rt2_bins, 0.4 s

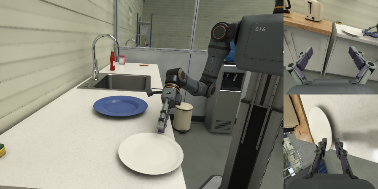R 570 -161 44, 66 32 -67, -61 -29 -74, 26. L 549 305 35, 72 -69 -9, -66 -71 24, 106. Camera 1005 194 349, -64 -69 -32, -74 67 4

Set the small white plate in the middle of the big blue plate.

0 143 135 121 128 129 128 194 128 128 128 128 128 128 0
